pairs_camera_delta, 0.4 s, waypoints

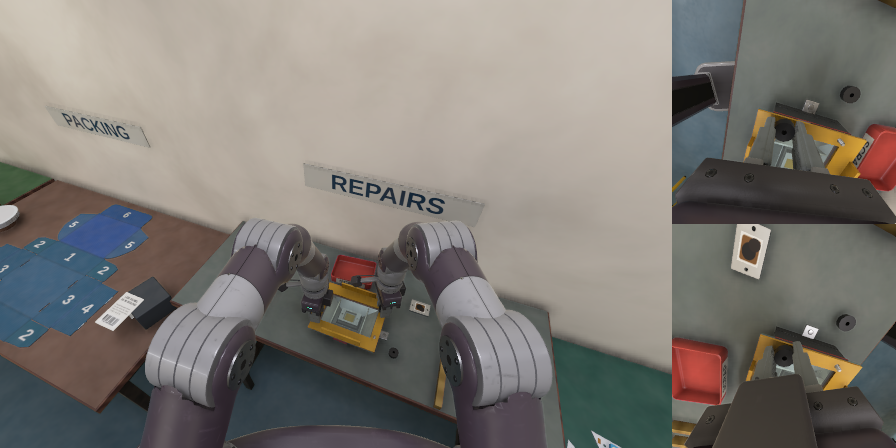R 141 249 889, 0 72 69, 15 68 -71, 26. L -55 260 877, 0 72 69, 26 -67 70, 27. Base. Camera 1842, 0 -72 -69

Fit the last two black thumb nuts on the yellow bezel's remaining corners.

R: position x=-1 y=+0 z=+0 rotation rx=-0.1 ry=-0.3 rz=-0.3 grip=+17 | L: position x=-1 y=+0 z=+0 rotation rx=+0.1 ry=-0.4 rz=-0.4 grip=+17 | base forward=+0 left=+0 turn_left=+0.0
